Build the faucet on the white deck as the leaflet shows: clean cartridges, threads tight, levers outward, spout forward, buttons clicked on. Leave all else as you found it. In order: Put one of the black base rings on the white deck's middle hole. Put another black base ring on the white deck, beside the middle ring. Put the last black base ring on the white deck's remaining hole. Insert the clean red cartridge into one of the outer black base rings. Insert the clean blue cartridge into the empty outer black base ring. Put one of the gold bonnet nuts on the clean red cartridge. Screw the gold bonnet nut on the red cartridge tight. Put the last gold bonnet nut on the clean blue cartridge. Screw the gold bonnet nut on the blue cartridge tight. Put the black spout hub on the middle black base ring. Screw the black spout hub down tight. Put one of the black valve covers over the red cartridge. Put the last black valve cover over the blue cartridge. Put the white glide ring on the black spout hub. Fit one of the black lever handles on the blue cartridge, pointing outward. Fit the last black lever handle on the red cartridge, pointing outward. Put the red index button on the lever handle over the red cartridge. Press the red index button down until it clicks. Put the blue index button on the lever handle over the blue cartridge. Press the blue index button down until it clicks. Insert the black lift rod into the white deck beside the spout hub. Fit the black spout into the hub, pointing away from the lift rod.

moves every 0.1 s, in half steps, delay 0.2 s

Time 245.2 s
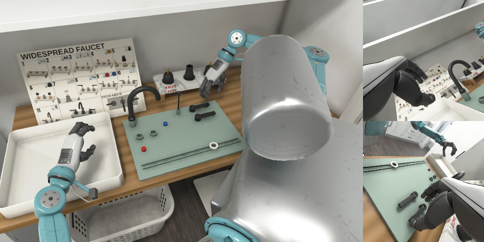C543 R532649449500600501423500436058t515510625i521583625m504584626e615610446 L431639378516551584508584447040t515481624i521425625m504426625e453652263

R497512419497462500500e480502508
R497510419500462500500
R499514418500460500500
R498514421500460500500
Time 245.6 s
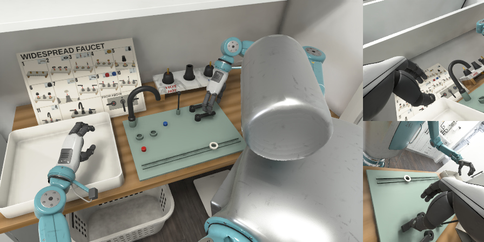C543 R531651432500600500444500417058t515510625i521583625m504584626e612611447 L431639378516552584508584447040t515481624i521425625m504426625e453652263

R498516421499462499500
R498518421499462499500
R497524425497464500500
R497528433499468501500
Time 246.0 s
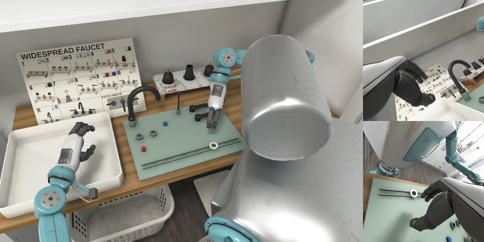C543 R531654415500600501470501405058t515510625i521583625m504584626e604614450 L431639378516552584508584447040t515481624i521425625m504426625e453652263

R499530450500474500500
R501528469500482500500
R500518486499490499500
R499506496
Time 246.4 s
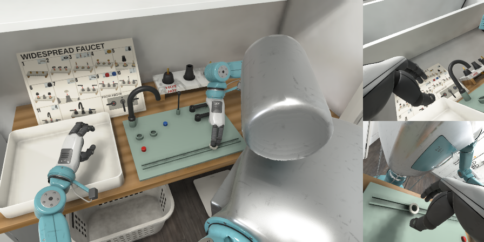C543 R530660401500600501493501400058t515510625i521583625m504584626e594619451 L431639378516552584508584447040t515481624i521425625m504426625e453652263

hold
R500500500
R500502500t500502500i500497500m500497500
R500514500t500505500i500495500m500495500
R500528500i500495500m500495500
